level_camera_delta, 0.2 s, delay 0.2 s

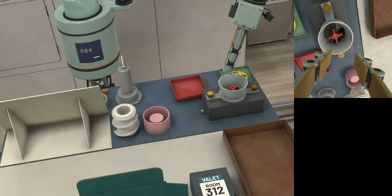R 222 820 1179, -31 94 -13, -23 -21 -95, 60. Camera 1037, -6 63 78, 99 10 0

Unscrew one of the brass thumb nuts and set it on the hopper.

R580531508514505466500
